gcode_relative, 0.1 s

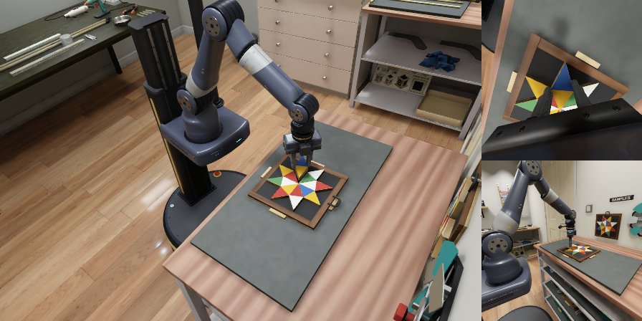R 507 81 66, -1 0 -100, 56 83 0, 40. Base. Camera 998 -530 845, -58 43 -69, 67 74 -10

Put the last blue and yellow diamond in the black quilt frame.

G91 G1 X1.2 Y-1.3 Z-1.5 A0.0 B0.0 C0.0 S30.9
